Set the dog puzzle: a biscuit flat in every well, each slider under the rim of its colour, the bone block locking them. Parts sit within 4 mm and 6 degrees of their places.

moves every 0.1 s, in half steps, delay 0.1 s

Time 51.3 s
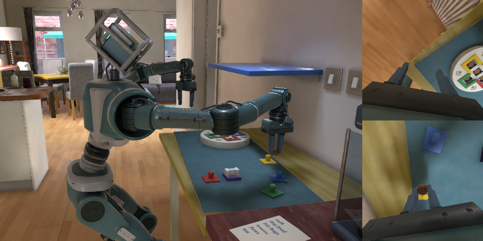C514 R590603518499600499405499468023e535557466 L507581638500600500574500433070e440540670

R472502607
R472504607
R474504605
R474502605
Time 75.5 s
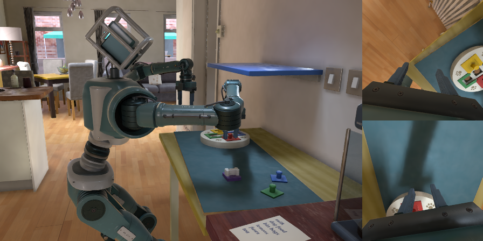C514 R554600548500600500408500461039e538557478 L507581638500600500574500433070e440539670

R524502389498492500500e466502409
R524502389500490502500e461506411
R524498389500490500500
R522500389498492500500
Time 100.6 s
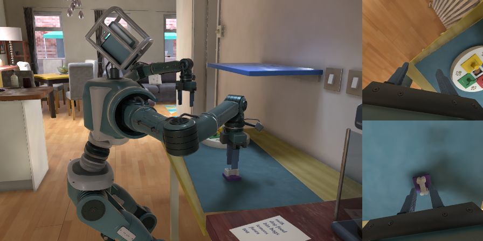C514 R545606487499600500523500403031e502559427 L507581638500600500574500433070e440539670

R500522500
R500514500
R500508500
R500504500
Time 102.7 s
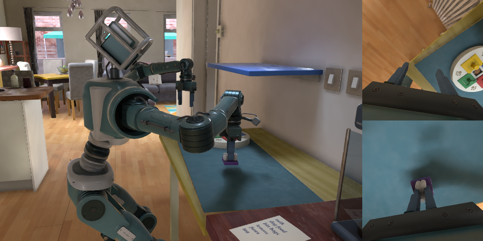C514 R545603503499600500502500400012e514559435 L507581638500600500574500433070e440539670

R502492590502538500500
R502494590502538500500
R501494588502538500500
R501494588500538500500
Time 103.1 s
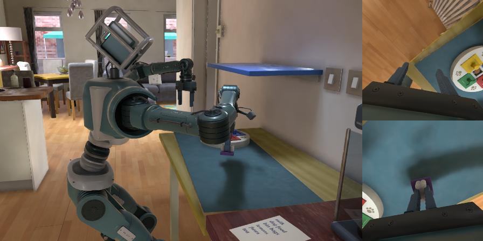C514 R546601521499600500475500403012e526558449 L507581638500600500574500433070e440538670

R501496588500538500500
R501498588500538498500
R501500588502538498500
R501498588502536500500
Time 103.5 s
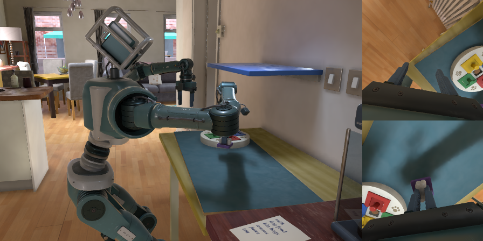C514 R546600539499600499450499413012e535557466 L507581638500600500574500433070e440539670

R501494588502536500500e519484581
R501488588500538500500e515484585
R503484586500538500500e509482584
R507484584500536500500e505488586
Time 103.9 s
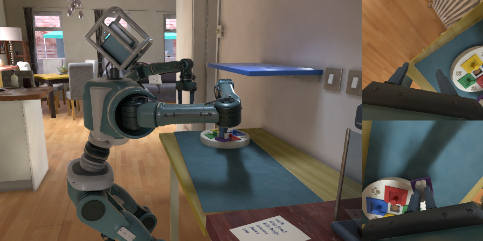C514 R546599558499600500429499430012e539555483 L507581638500600500574500433070e440538670

R513488580500534498500e499488576
R515494575502532498500e497494576
R517500567502530500500e493496566
R516500561502526500500
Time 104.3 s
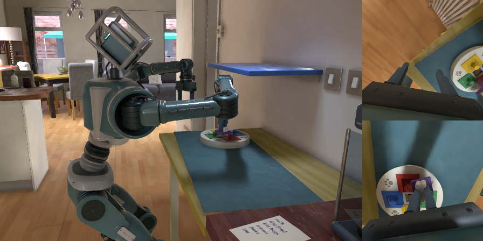C514 R548597574500600499414499450012e539553500 L507581638500600500574500433070e440539670

R516502557500522500500
R516498553500518498500
R516500545500512498500
R513502536
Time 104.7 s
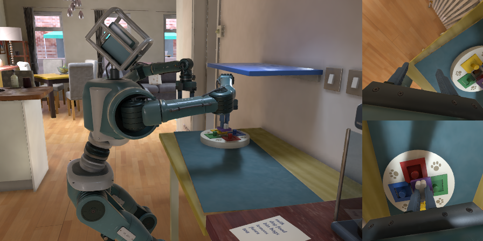C514 R551597587499600499406499465012e537552514 L507581638500600500574500433070e440539670

R507510520500502500500
R502518508
R502520500
R500516500
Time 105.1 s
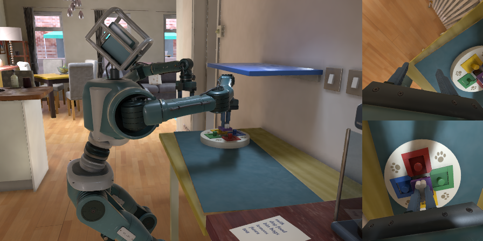C514 R553599592500600499405499468012e535552519 L507581638500600500574500433070e440539670

R500510500
R500506500
R500504500
hold
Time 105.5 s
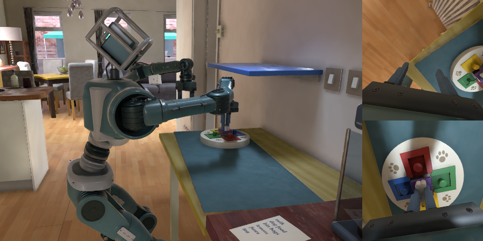C514 R553601592500600499405499468012e536554519 L507581638500600500574500433070e440539670

hold
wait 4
R500504500502500500500
R500510500
R500514500
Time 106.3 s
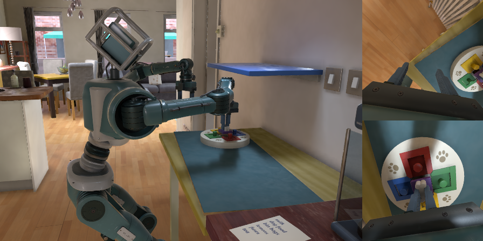C514 R553602592500600500405500467012e536554519 L507581638500600500574500433070e440539670

R498516500
R498516500
R500514500
R502510500
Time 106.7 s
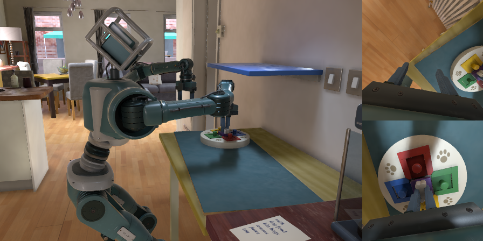C514 R553605592500600500405500468012e536556518 L507581638500600500574500433070e440539670

R500508500500500500514
R500504500
hold
hold
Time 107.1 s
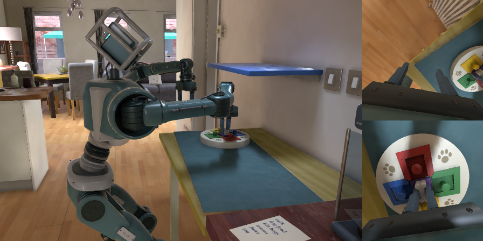C514 R553606592500600500405500468022e536557518 L507581638500600500574500433070e440539670

R500496500
R500474500
R498454500
R486458495
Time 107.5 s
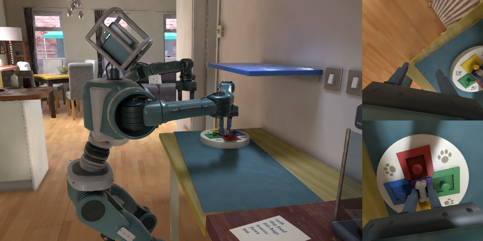C514 R553605592499600500405500468026e536556518 L507581638500600500574500433070e440539670

R471476487500500500540
R443494474500500500540
R419500463500500500540
R406490454500500500534
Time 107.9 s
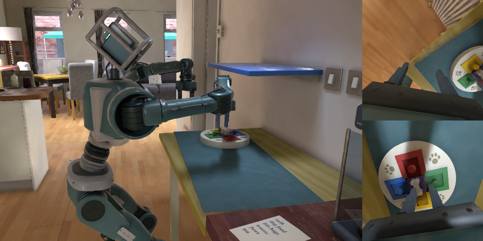C514 R547599589500600500405500467036e537553514 L507581638500600500574500433070e440539670

R410470451
R424442455
R442420458e497446472
R459410464e491428474
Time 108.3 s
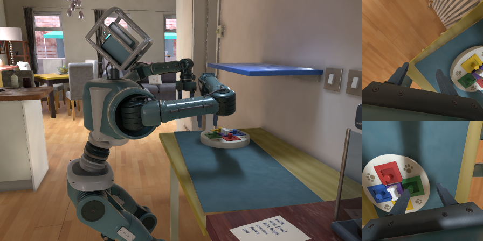C514 R529593579500600501405501467070e539550505 L507581638500600500574500433070e440539670

R469416467e485418473
R477438477e485440481
R487458486
R494478492
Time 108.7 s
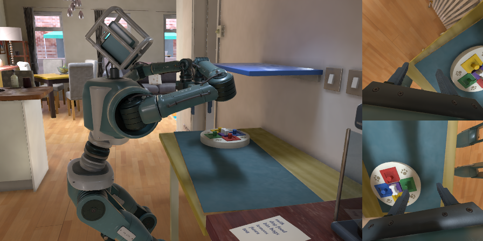C514 R522576573501600501405501468070e536536500 L507581638500600500574500433070e440539670

R496486496
hold
hold
hold
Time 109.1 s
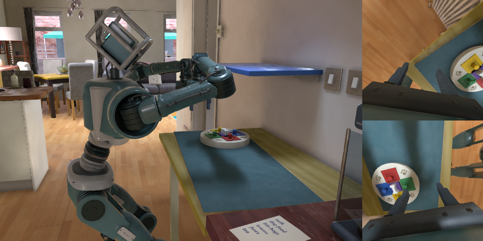C514 R521573572500600500405500468070e536534499 L507581638500600500574500433070e440539670

hold
hold
hold
hold
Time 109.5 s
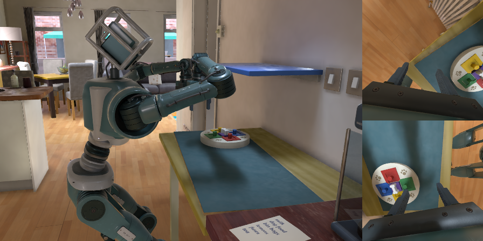C514 R521573572500600500405500468070e536534499 L507581638500600500574500433070e440539670

hold
hold
hold
hold
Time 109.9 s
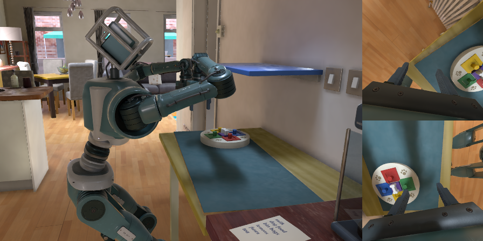C514 R521573572500600500405500468070e536534499 L507581638500600500574500433070e440539670

done
